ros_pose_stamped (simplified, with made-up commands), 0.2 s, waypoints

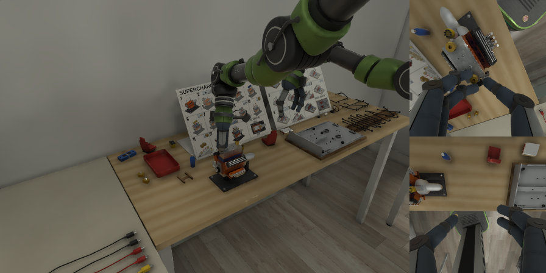R 444 -267 1011, 0 0 -100, -24 -97 0, 65, tips 0 -42 145, 12 40 146, -12 40 146. L 562 -15 939, 7 -3 -100, -55 83 -6, 11, tips 0 17 145, 12 -17 146, -12 -5 142. Base. Camera 114 616 1421, 55 -67 -50, -78 -62 -3
right_pose: {position: {x: 0.4441, y: -0.2670, z: 1.0112}, orientation: {x: 0.993, y: -0.121, z: 0.000, w: 0.002}}
right_gripper: {position: 0.0648}
right_thumb: {thumb_x: 0.0000, thumb_y: -0.0418, thumb_z: 0.1451}
right_index: {index_x: 0.0115, index_y: 0.0403, index_z: 0.1464}
right_middle: {middle_x: -0.0115, middle_y: 0.0400, middle_z: 0.1463}
left_pose: {position: {x: 0.5619, y: -0.0147, z: 0.9389}, orientation: {x: -0.287, y: 0.957, z: -0.025, w: 0.027}}
left_gripper: {position: 0.0112}
left_thumb: {thumb_x: 0.0000, thumb_y: 0.0173, thumb_z: 0.1449}
left_index: {index_x: 0.0115, index_y: -0.0173, index_z: 0.1463}
left_middle: {middle_x: -0.0115, middle_y: -0.0047, middle_z: 0.1416}
base: {forward: 0.0000, left: 0.0000, turn_left: 0.000}

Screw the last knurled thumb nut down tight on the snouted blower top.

right_pose: {position: {x: 0.4439, y: -0.2673, z: 1.0111}, orientation: {x: 0.993, y: -0.121, z: 0.000, w: 0.002}}
right_gripper: {position: 0.0654}
right_thumb: {thumb_x: 0.0000, thumb_y: -0.0420, thumb_z: 0.1451}
right_index: {index_x: 0.0115, index_y: 0.0407, index_z: 0.1464}
right_middle: {middle_x: -0.0115, middle_y: 0.0403, middle_z: 0.1463}
left_pose: {position: {x: 0.5618, y: -0.0168, z: 0.9381}, orientation: {x: -0.286, y: 0.958, z: -0.026, w: 0.027}}
left_gripper: {position: 0.0356}
left_thumb: {thumb_x: 0.0000, thumb_y: 0.0251, thumb_z: 0.1453}
left_index: {index_x: 0.0115, index_y: -0.0264, index_z: 0.1465}
left_middle: {middle_x: -0.0115, middle_y: -0.0313, middle_z: 0.1473}
base: {forward: -0.0002, left: 0.0001, turn_left: 0.000}
